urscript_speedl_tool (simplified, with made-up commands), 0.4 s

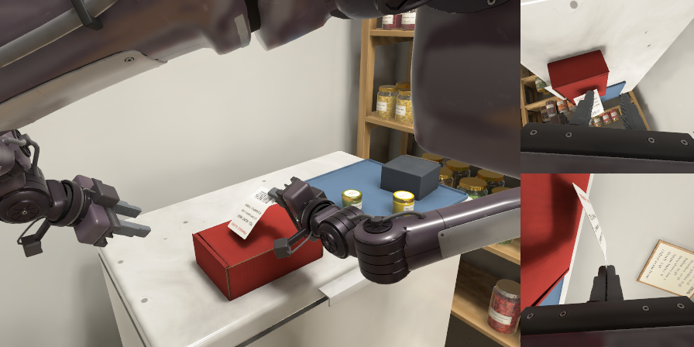R 11 353 705, -50 9 86, -39 -91 -14, 0. L -240 341 605, 48 61 63, -50 -40 77, 38. Base. Camera 1363, -2 40 92, 100 6 0

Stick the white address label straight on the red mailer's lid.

right: speedl(in_tool([0.017, -0.056, 0.012, -0.11, -0.02, -0.27]), a=5)
right: rq_move(255)
left: speedl(in_tool([0.000, 0.000, 0.000, 0.00, 0.00, 0.00]), a=5)
left: rq_move(167)
set_base([0.000, 0.000, 0.000])
